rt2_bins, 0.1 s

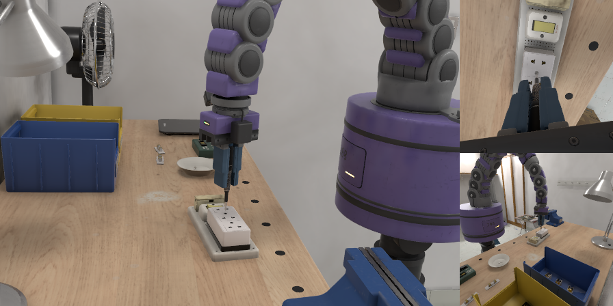R 478 211 121, 0 0 -100, -89 -46 0, 14. Base. Camera 617 1091 443, -15 -94 -29, -99 14 6

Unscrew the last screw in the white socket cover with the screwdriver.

0 128 128 128 128 128 86 244 128 128 128
